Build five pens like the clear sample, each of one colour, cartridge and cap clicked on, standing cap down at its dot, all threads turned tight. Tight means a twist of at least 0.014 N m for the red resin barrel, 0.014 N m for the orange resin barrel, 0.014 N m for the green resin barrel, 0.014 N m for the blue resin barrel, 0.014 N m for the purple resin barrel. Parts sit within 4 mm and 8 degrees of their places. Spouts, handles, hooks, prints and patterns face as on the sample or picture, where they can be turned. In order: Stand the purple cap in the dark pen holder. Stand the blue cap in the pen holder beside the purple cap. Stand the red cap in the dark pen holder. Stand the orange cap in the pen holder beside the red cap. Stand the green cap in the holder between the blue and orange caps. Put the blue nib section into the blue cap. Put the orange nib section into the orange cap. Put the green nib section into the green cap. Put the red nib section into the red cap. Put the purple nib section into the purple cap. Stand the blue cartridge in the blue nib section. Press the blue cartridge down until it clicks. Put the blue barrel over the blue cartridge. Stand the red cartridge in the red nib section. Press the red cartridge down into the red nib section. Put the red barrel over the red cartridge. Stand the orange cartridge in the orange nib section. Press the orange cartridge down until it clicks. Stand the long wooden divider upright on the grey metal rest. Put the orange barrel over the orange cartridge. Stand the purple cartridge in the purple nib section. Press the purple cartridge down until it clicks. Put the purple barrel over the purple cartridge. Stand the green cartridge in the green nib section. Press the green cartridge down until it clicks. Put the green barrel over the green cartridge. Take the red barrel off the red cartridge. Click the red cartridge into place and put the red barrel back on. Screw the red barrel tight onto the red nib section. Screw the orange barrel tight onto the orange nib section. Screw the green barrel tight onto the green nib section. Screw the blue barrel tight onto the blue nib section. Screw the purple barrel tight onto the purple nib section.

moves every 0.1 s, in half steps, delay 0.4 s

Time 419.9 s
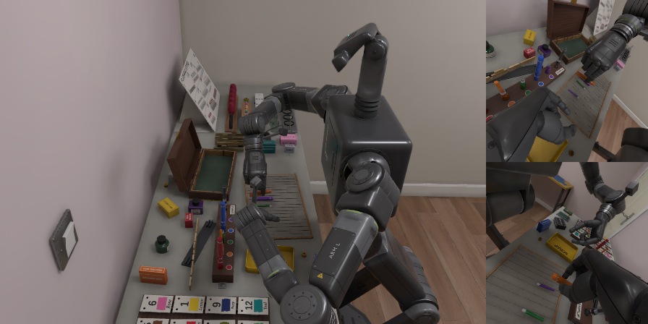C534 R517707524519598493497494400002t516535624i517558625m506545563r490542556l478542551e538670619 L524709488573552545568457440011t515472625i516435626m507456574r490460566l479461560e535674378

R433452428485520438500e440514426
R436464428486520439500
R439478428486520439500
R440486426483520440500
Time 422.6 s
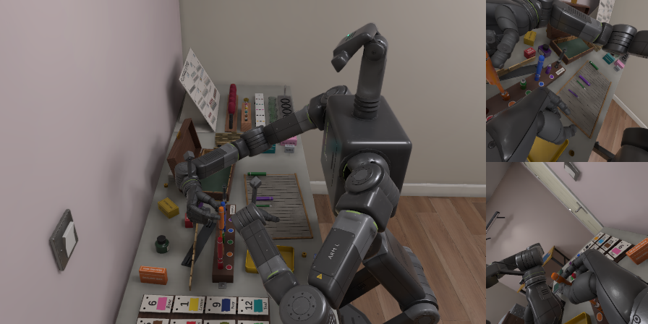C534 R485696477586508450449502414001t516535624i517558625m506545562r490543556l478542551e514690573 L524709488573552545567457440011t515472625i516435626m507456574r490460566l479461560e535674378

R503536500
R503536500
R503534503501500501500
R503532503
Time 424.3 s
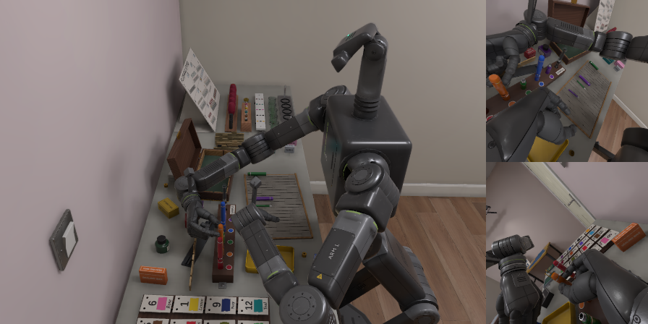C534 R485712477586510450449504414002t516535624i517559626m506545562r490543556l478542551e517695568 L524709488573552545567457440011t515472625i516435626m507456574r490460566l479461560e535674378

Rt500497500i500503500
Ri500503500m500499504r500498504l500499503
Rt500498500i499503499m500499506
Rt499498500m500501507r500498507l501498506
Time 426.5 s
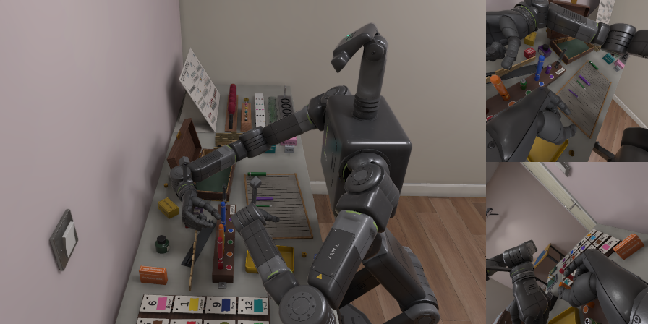C534 R481703479586510450449504414011t515528624i515566625m506543574r490541566l478539559e514690570 L524709488573552545567457440011t515472625i516435626m507456574r490460566l479461560e535674378

Rt500474496i501522496
hold
hold
hold
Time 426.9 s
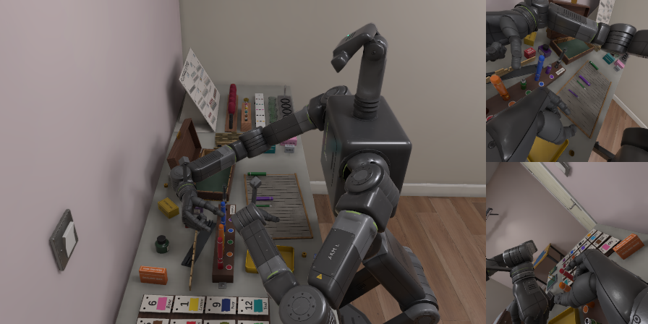C534 R481703479586510450449504414052t515502626i515595626m506543574r490541566l478539559e514690570 L524709488573552545567457440011t515472625i516435626m507456574r490460566l479461560e535674378

R503484503t500507502i500498501
R504472504500500503500t500513502i500493502
R510454510500498508500t500515500i499489501
R519446518502494516500t500512497i500488501
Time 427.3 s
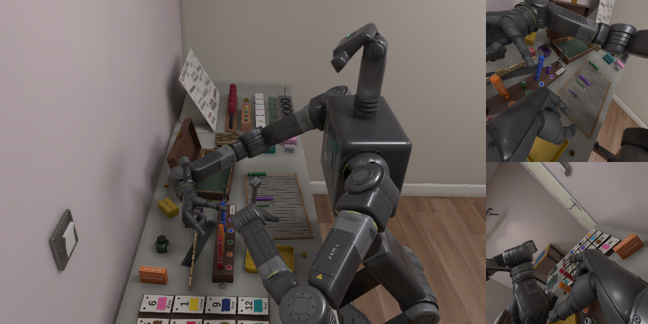C534 R481703479586510450449504414072t515488623i515605624m506543574r490541566l478539559e514690570 L524709488573552545567457440011t515472625i516435626m507456574r490460566l479461560e535674378

R530444532505490527500t500509492i500492499
R543452542506488537500t501511485i500491491
R552470550508486544500t501510485i500490485e507464568
R556484554509484548500t501510489i501489483
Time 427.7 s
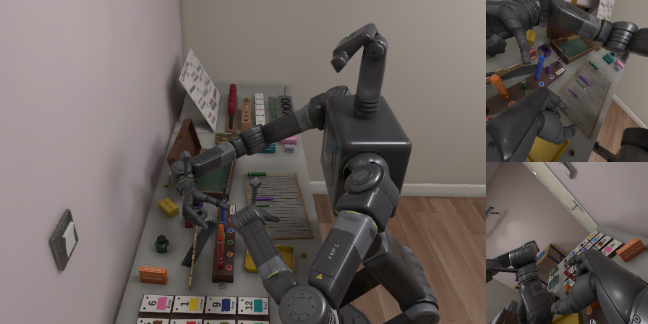C534 R483696481586514451450502413050t515503624i515593626m506543574r490541566l478539559e513688574 L524709488573552545567457440011t515472625i516435626m507456574r490460566l479461560e535674378

R556498554511484549500t501512495i501491489
R559506554510482551500i502490496
R559516554509482548500t501511499i501490499
R559522554509482548500t501507500i502488500
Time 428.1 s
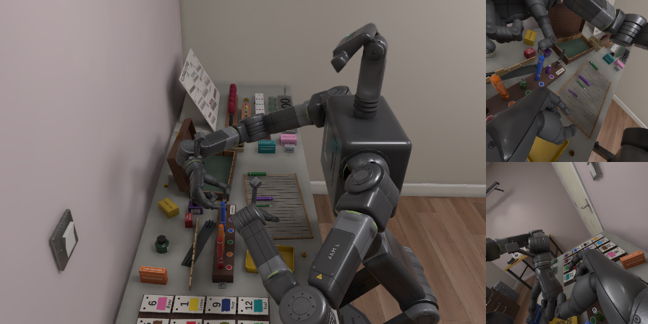C534 R491690490582540460459494409031t516516608i515580612m506543574r490541566l478539559e515681587 L524709488573552545567457440011t515472625i516435626m507456574r490460566l479461560e535674378

R562528554508484549500i501490500
R560534552510484551500i500495500
R560542552511484549500t500501500i500499500e546482558
R559550551509482548500t500497499i501497499m500500499r500500499e551484557
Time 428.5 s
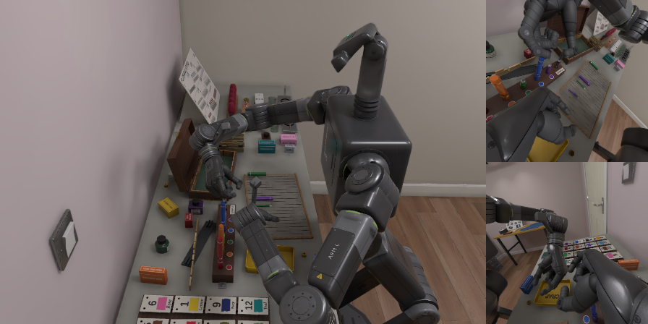C534 R502694501568569473473489404012t517528606i517568608m506543574r490541566l478539559e520678599 L524709488573552545567457440011t515472625i516435626m507456574r490460566l479461560e535674378

R558556550509484545500t500498500i500498500m499500500r500499500
R555562547509486542500t500503500
R549566541508488538500t500504499i500498499
R545572537506488534500t500501500i500499500m500500501
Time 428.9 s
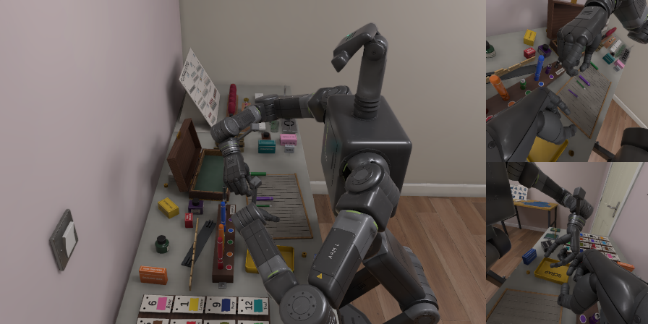C534 R513704512543589484488488401008t518530606i518562608m506543574r490541566l478539559e529674611 L524709488573552545567457440011t515472625i516435626m507456574r490460566l479461560e535674378

R537576530506490528500t500500499i500499500
R529574522505492521500t500503499i500496499m501500498r500501498l501501499
R516564512502494513500t500501500i500499500m500501500r500501500l501500500
R507550507502498507500t501504499i501496498m500500499r500500499l500500499
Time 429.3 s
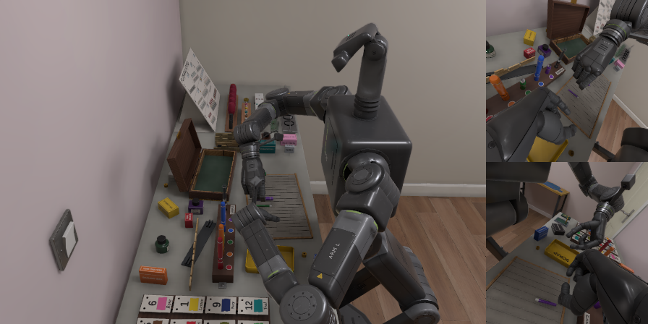C534 R522717521518598492499492400005t518532606i518560607m506543574r490540566l478539559e541674619 L524709488573552545568457440011t515472625i516435626m507456574r490460566l479461560e535674378

R500528503t500500501i500502501m500500501r500500501l500500501
Rm500500501
Ri499503501
hold
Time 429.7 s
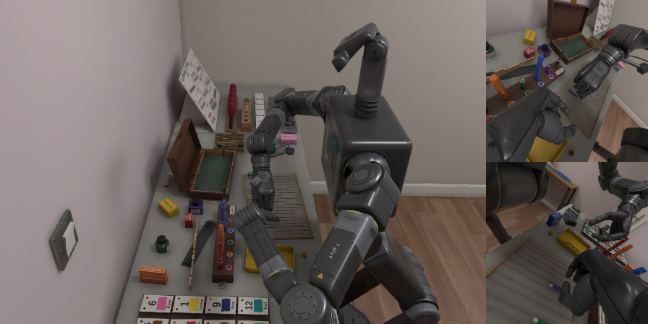C534 R525731524508600494504494400002t518534605i518558607m506543573r490540565l479539559e548677621 L524709488573552545568457440011t515472625i516435626m507456574r490460566l479461560e535674378

hold
hold
hold
R500498497
hold
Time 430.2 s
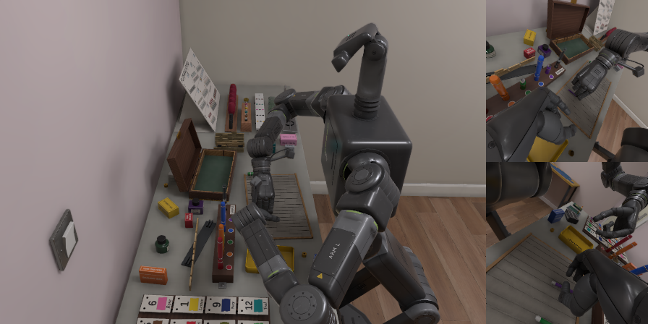C534 R525732524507600495504494400004t518534606i518560608m506543574r490540566l479539560e548677621 L524709488573552545568457440011t515472625i516435626m507456574r490460566l479461560e535674378

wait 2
R500522500
R500544503
R500548503500498500500
R500532500
R501516499
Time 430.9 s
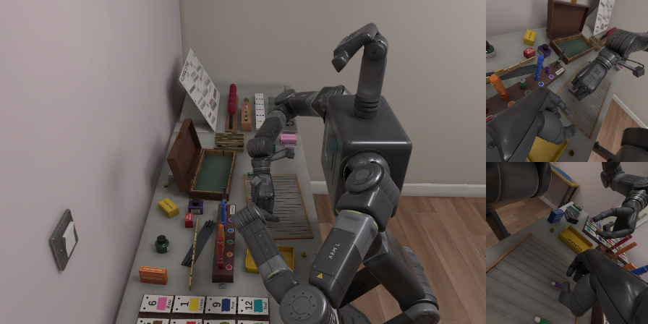C534 R525732524507600495504494400004t518534606i518560608m506543574r490540566l479539560e548678621 L524709488573552545568457440011t515472625i516435626m507456574r490460566l479461560e535674378

hold
hold
hold
hold
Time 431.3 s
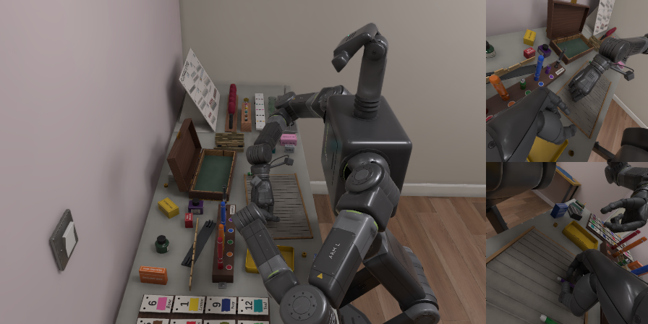C534 R525740524507600495505494400004t518534606i518560608m506543574r490540566l479539560e549681620 L524709488573552545568457440011t515472625i516435626m507456574r490460566l479461560e535674378

R499500501
R500502500
R500504500
R501504499
R500504500
R500504500
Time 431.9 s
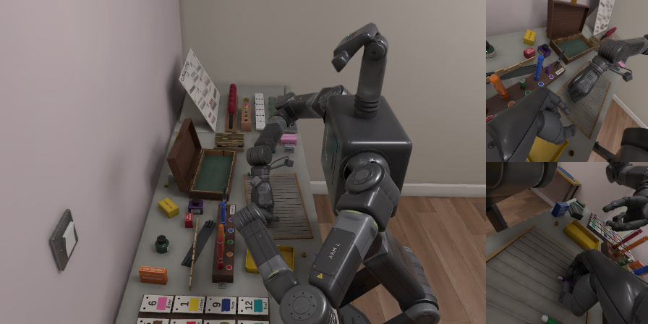C534 R525741524507600495505494400004t518534606i518560608m506543574r490540566l479539560e549681620 L524709488573552545568457440011t515472625i516435626m507456574r490460566l479461560e535674378

R500504500
R500498500
hold
hold
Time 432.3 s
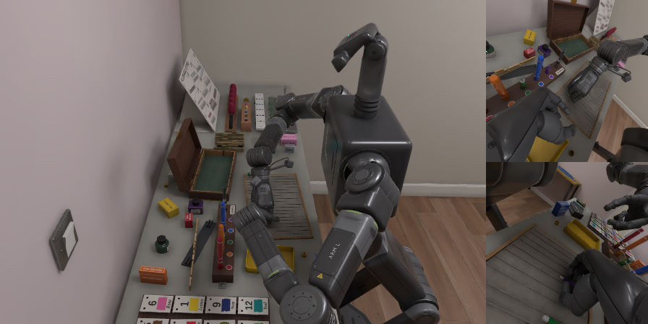C534 R525742524507600495505494400003t518534606i518560608m506543574r490540566l479539560e549681620 L524709488573552545568457440011t515472625i516435626m507456574r490460566l479461560e535674378

hold
hold
hold
R500502500t500503500i500497500
R500504500t500505500i501495500
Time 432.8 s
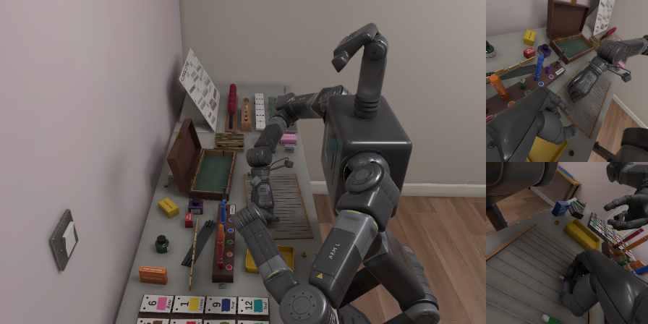C534 R525742524507600495505494400003t518534606i518560608m506543574r490540566l479539560e549681620 L524709488573552545568457440011t515472625i516435626m507456574r490460566l479461560e535674378

hold
Ri501495500
Ri500495500
Rt500497500i500499499
Rt500500499i500498498m500500497r500500498l500500498
Rr500500497
Rt500502499i500497499m500500497l501500497
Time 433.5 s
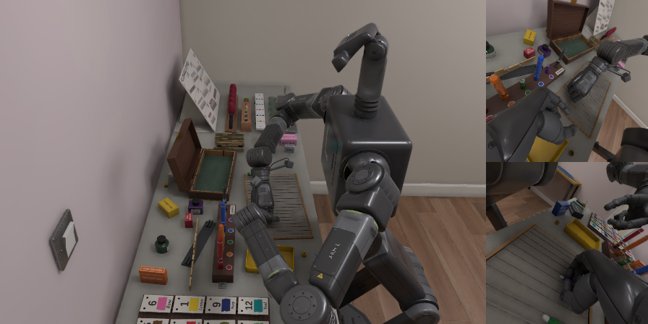C534 R525742524507600495505494400000t518538606i519556608m506543574r490540566l479539560e549681620 L524709488573552545568457440011t515472625i516435626m507456574r490460566l479461560e535674378

Rt500502500m500500497r500500497
Rm500500497r500500497l501500498
Rm500500497l500500498
hold
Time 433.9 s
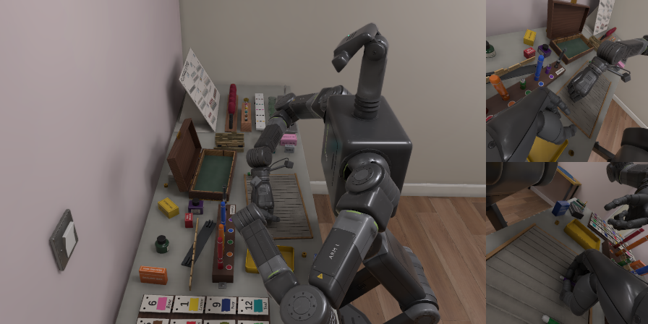C534 R525742524507600495505494400000t518537605i519555607m506544572r490540564l479539558e549681620 L524709488573552545568457440011t515472625i516435626m507456574r490460566l479461560e535674378

R500498500m500501498r500501498l500501498
R500492500
R498490496
R500494489t500503499
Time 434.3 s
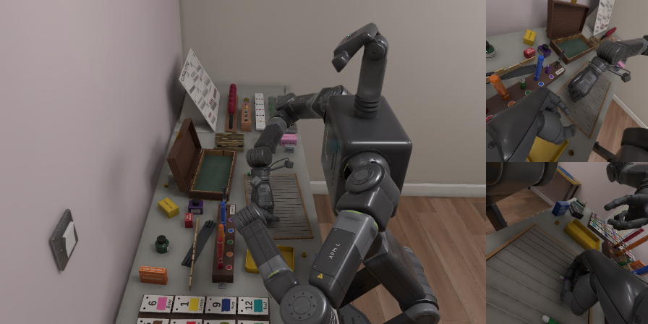C534 R525742524507600495505494400000t518537605i519555608m506544568r490540561l479539555e549681620 L524709488573552545568457440011t515472625i516435626m507456574r490460566l479461560e535674378

R501502487
R501510493
R500512497
R500510500
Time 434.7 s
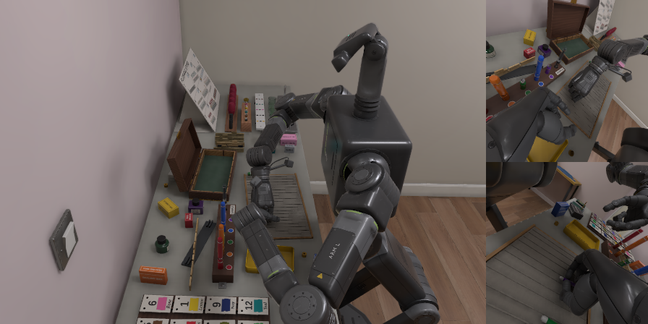C534 R525741523507600495505494400000t517537606i519555608m506545567r490541559l479540554e548681619 L524709488573552545568457440011t515472625i516435626m507456574r490460566l479461560e535674378

R500504500
R501496501
R501490501
R499484501
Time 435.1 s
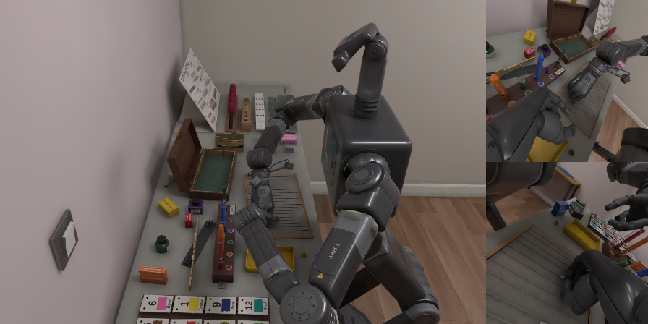C534 R525742522507600495505494400000t517538605i519554607m506545567r490541559l479540554e548683618 L524709488573552545568457440011t515472625i516435626m507456574r490460566l479461560e535674378

R500484500
R500490500
hold
hold
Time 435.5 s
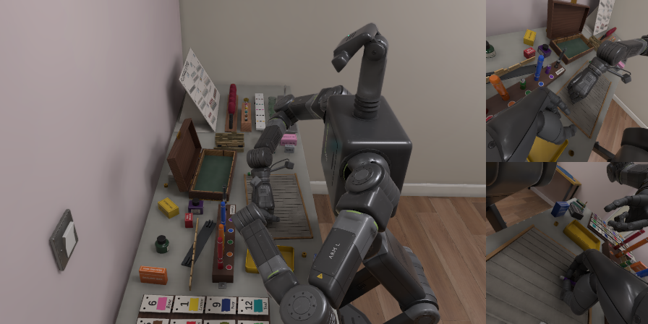C534 R525741522507600495505494400000t517538606i519554608m506545567r490541559l479540554e548682619 L524709488573552545568457440011t515472625i516435626m507456574r490460566l479461560e535674378

R500478503499496504500t501503498i501496498 Lt500498499i500502499
R500456506496492507500t501506497i501493497m500500499 Lt500493498i500507498m500500499l500500499
R500442514490478519500t502508496i502491496m500500498r499501498l500501499 Lt500497500i500503500m499500500l501500500
R498446523485468527500m500500497l500501498 L500496503t500495499i500505499m500500499l500500499
R498454528482458536500t501509495i502491495 L496486513502498504500t501491497i502509497m500500497r500500497l500500498
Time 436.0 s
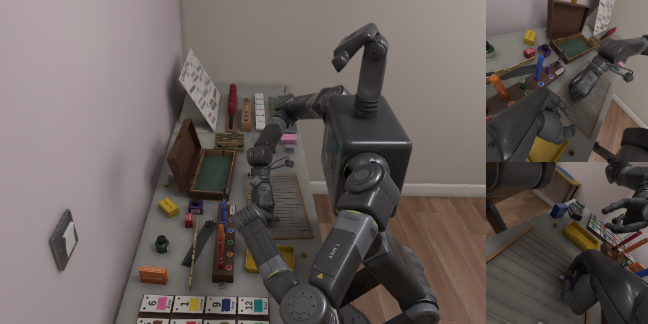C534 R525740522507600495505494400000t517538606i519554608m506545567r490541559l479540554e548681619 L524709488573552545568457440011t515472625i516435626m507456574r490460566l479461560e535674378

R499468530481456537500r500501498l500500498 L488476530504498510500t500501500i500499500m500500501r500500501l500500501
R498480528481458537500 L477476564509496520500m500500501r500500501l500500501
R496486530481458534500m500501499 L468486594515494528500
R496490530482458533500 L466500614518492534500i499497501
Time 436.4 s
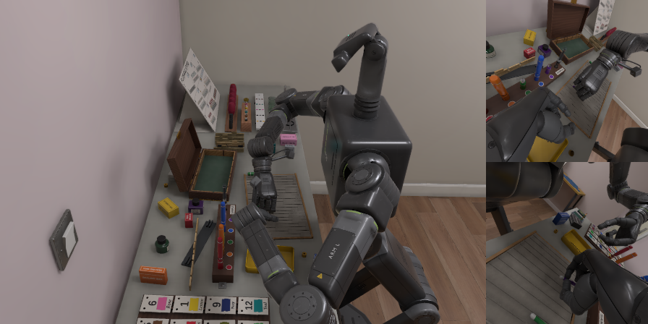C534 R525729525495599487522489403000t518538606i521553608m506545564r490542558l478541552e551674624 L524708489573552545568457440003t515467624i516440625m506456574r490460566l479461559e534674379

R496494530481458534500 L469512619518490534500t500501501
R496498527482460536500 L480524616516490529500
R496498527484460534500t504509495 L491532605515492525500
R495500523485464530500 L502532576509494517500
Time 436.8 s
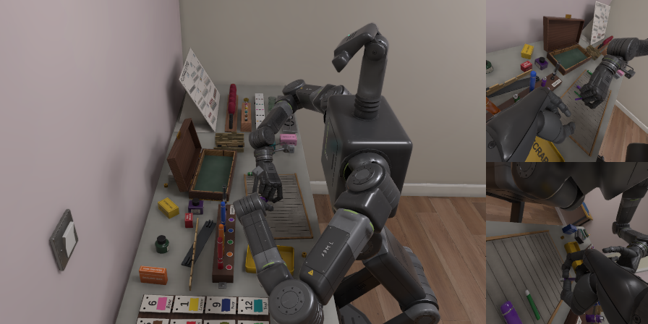C534 R524725530477593471552486416000t516538606i525551607m506545563r490542556l478541551e558668629 L519705502563559551575472440005t515468624i516439625m506456574r490460566l478461560e525680389

R495500517488472524500 L509528548504496510500
R497500509493484513500 L506518520
Rt504509495i496492495
L500500497
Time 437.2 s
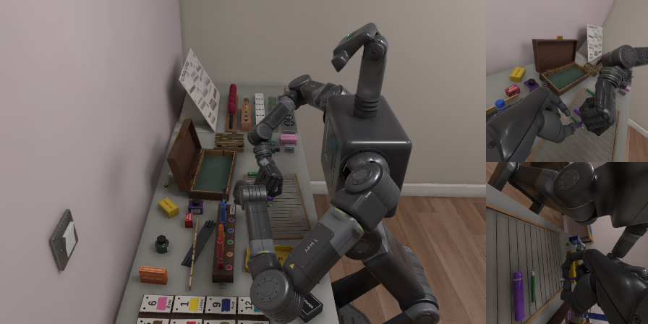C534 R523724535467581452575492435000t517538606i525551607m506546563r490542556l478541551e563665631 L515710525549564560581493442006t515469625i515438626m506456574r490460566l478461560e521693406

hold
Rt504510495i500493495
hold
L501500501499502501500
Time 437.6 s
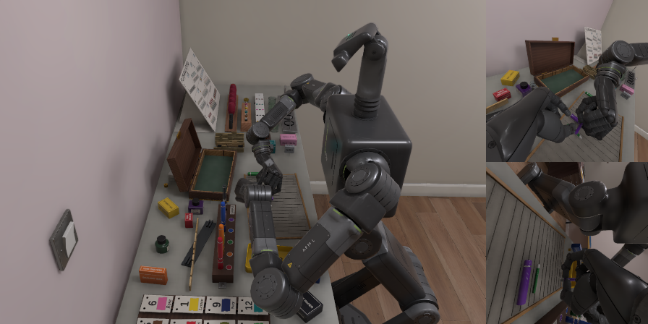C534 R522724537466576445582495443000t517538606i522552608m506546563r490542556l478541551e564665631 L516713530546564561582495443006t515469625i515438626m506456574r490460566l478461560e522696408

L506506511492506503500
L512510522486508503500
L513514524484508502500
L512514517
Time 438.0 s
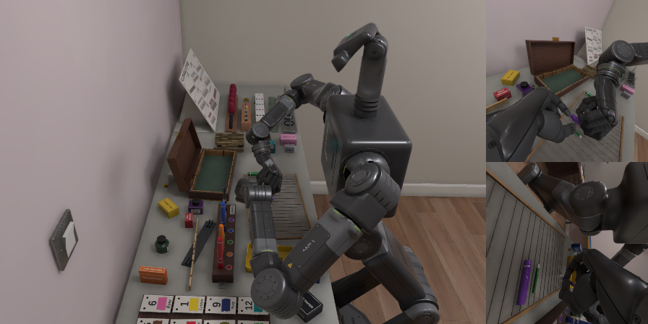C534 R522724537466576445582495443000t520538606i521553608m506546563r490542556l478541551e564665631 L516713530546564561582495443006t515469625i515438626m506456574r490460566l478461560e522696409

L507510507496502502500
hold
hold
hold
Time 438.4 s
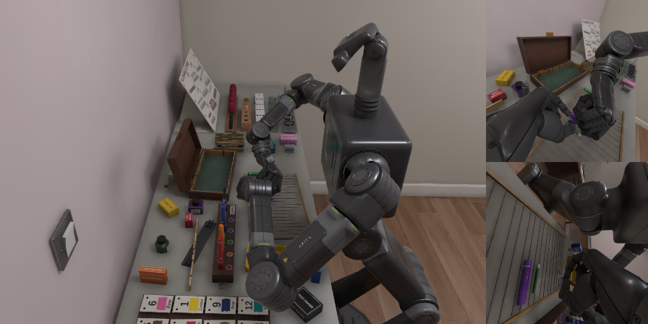C534 R522724537466576445582495443000t520538606i521553608m506546563r490542556l478541551e564665631 L518716533548570553579492439006t515469625i515438626m506456574r490460566l478461560e519695415

hold
Lt500494500i501505500
hold
Lt500494500i501506500
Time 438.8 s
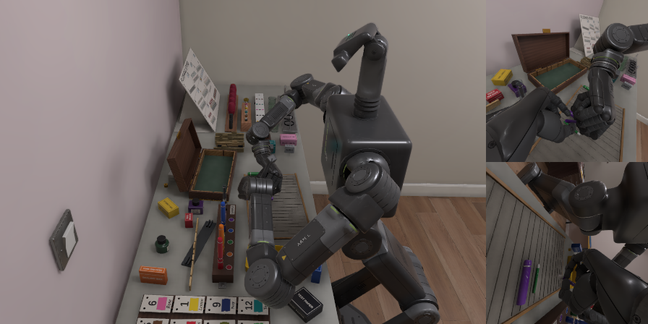C534 R522724537466576445582495443000t520538606i521553608m506546563r490542556l478541551e564665631 L519717534548571552579492439006t515469625i515438626m506456574r490460566l478461560e519696416

Lt500498500i500506500
Lt500500499i500505500
Li501506499
Lt501493498i501504498m500500499r500500499l501500499
Lm500500497r500500497l501500498
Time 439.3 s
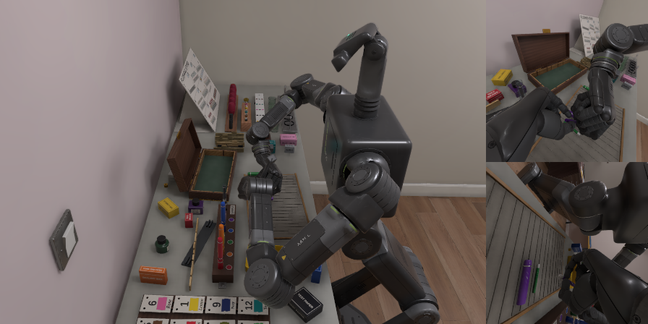C534 R522724537466576445582495443000t520538606i521553608m506546563r490542556l478541551e564665631 L519717534548571552579492439000t515464625i516443626m506456574r490460566l478461560e519696416

Ll501500497
Lt500494499m500500497r500500497
Lt500495499m500500497r500499497l500499498
Lm500500497
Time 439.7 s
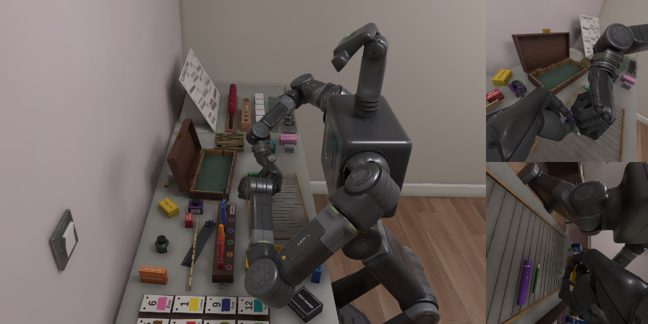C534 R522724537466577445582495443000t520538606i521553608m506546563r490542556l478541551e564665631 L518717534548571552579492439000t515464624i517447625m506456574r490460566l479461559e519696416

hold
hold
Li500505498m500500499r500500499l500500499
hold
Lm500500499
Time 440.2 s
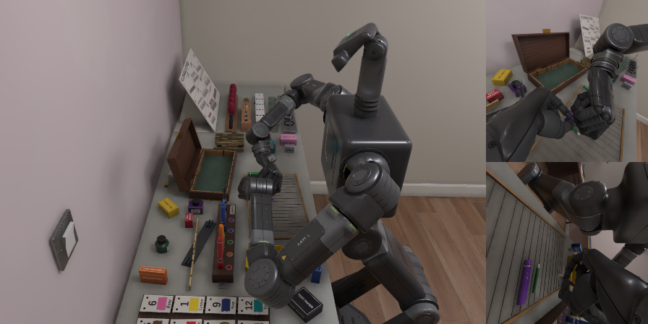C534 R522724537466577445582495443000t520538606i521553608m506546563r490542556l478541551e564665631 L519717534548571552579492439000t515462625i517445625m507456569r490459561l479460556e519696416

Lt501494498i501505499r500499499l500500499
Lm500500499
Lt500497499i500503499
Lt500501500i500500499m500500501r500501501l500500501
Lt500501500i500499499m500500501
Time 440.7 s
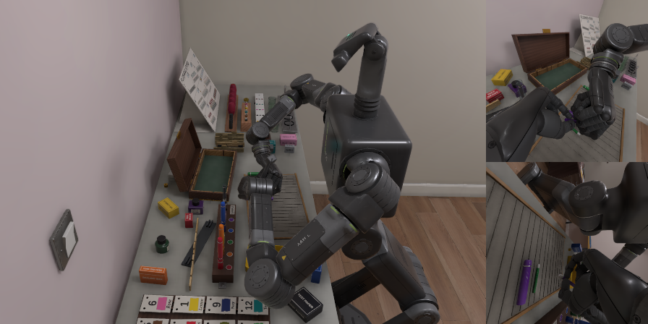C534 R522724537466577445582495443000t520538606i521553608m506546563r490542556l478541551e564665631 L519717534548571552579492439000t515462625i516446625m507456568r490459560l478460555e519696416

Lt500502500i500498500
Lt500502500i499497500
Lt500503500i499497500
Lt500503500i499497500
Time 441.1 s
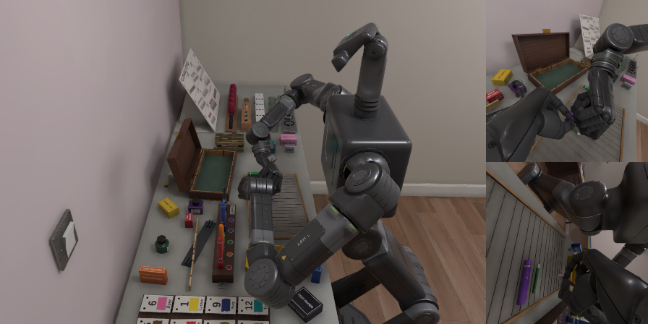C534 R522724537466577445582495443000t520538606i521553608m506546563r490542556l478541551e564665631 L519717534548571552579492439000t515463625i516445625m507456568r490459560l478460555e519696416

Li500498500
Li500498501m500500502r500500502l500500501
Ll501501502
Li499498501m500500502r500501503l501501503
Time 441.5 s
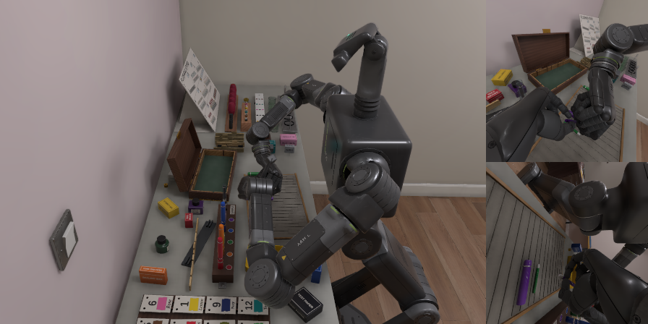C534 R522724537466577445582495443000t520538606i521553608m506546563r490542556l478541551e564665631 L518717534548571552579492439002t515466625i516443625m507456568r490459561l478460555e519696416

Lm500500502r500500502
L500500497i500499500m500500502r500500502l500500502
Lm500500502r500500502
Lm499500502l500500501
hold
Lm500500502
Lt500496500i500504500
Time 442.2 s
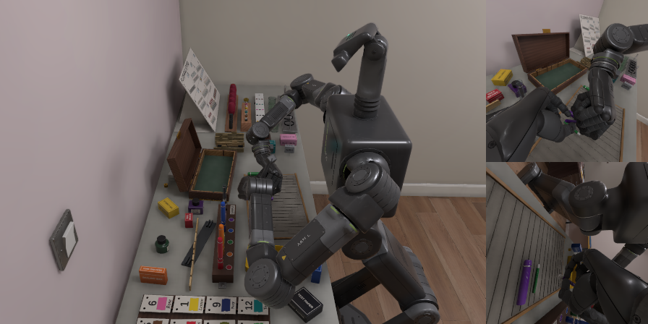C534 R522724537466577445582495443000t520538606i521553608m506546563r490542556l478541551e564665631 L518717534548571552579492439005t515468625i516439626m507456572r490460565l478461559e519696415

Lt500494500i500506500
Lt500494500i500507500
Lt500494500i501507500
Lt500497499i501504499
Lt501493497i502507497m500500498r500500498l500500498
Lt501492497i501507497m500500497r500500497l501500497
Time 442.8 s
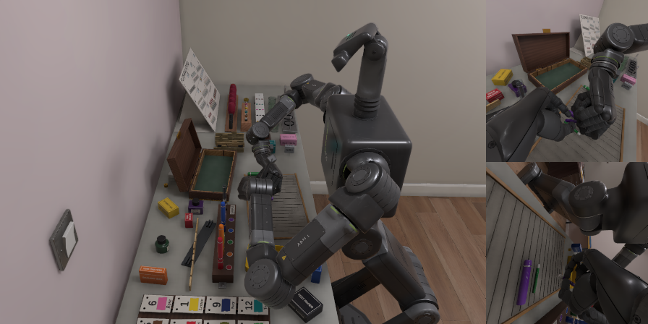C534 R522724537466577445582495443000t520538606i521553608m506546563r490542556l478541551e564665631 L518717534548571552579492439000t515464625i516443626m506456574r490460566l478461559e519696415

Lt501486496i501508497
Li501506498m500500497r500500497l501499497
Lt501487497i501506498m500500497r500500497
Lm500500497l500500498
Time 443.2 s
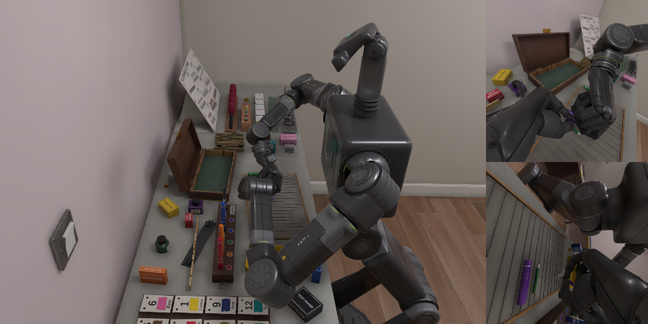C534 R522724537466577445582495443000t520538606i521553608m506546563r490542556l478541551e564665631 L518717534548571552579492439000t515464625i517448626m507456573r490460565l478461558e519696415

Lm500500497r500500497l500500498
Lt502487496m500500497l500500498
Lm500500497r500499497l500499498
hold
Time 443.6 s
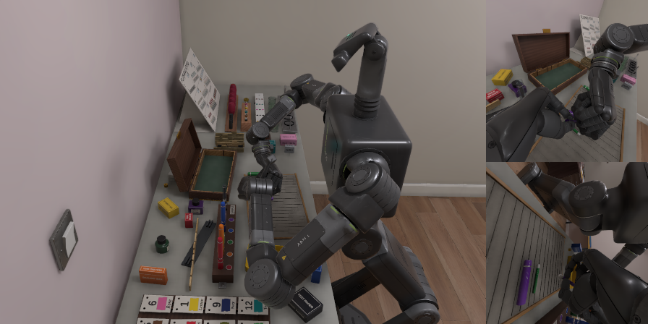C534 R522724537466577445582495443000t520538606i521553608m506546563r490542556l478541551e564665631 L518717534548571552579492439000t515464625i517449626m507456569r490460561l479460555e519696415

Lm500500497l500499499
Lm500499498r499499499l500499499
hold
hold
Lm500500499r500499499
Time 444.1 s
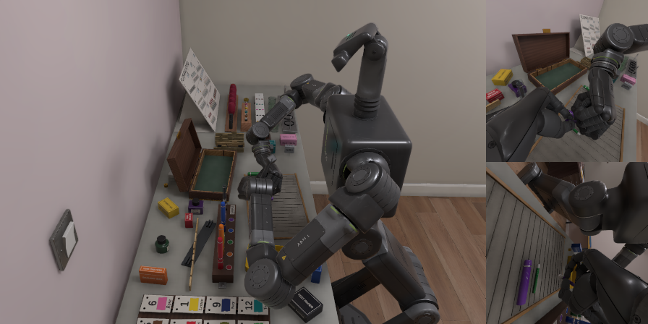C534 R522724537466577445582495443000t520538606i521553608m506546563r490542556l478541551e564665631 L518717534548571552579492439000t515463625i517448626m507455563r490459557l478459552e519696415

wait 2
Rt500505497i499495497
Rt499500500i500499500
Rt500499500i500501500
Rt501498500i501502500
Rt501498500i501503500 Lt503487496r500499500
Rt500497500
Rt499494501i499507500m500499504r500499502l500500502
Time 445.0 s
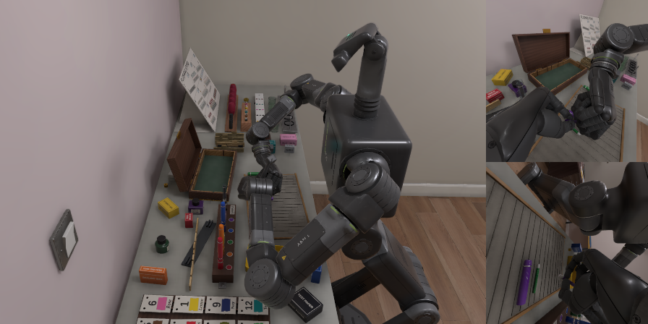C534 R522724537466577445582495443000t520537606i521554609m506546563r490542556l478541551e564665631 L518717534548571552579492439000t515463625i517448626m507455563r490458556l478459551e519696415

Rt498496500i497506499m500498507r500498506l500499503
Rm500498507l501498506 L500498497
Rt498499500m500499507r500499503
R501496499i499501500m500500505r500500502l500500503
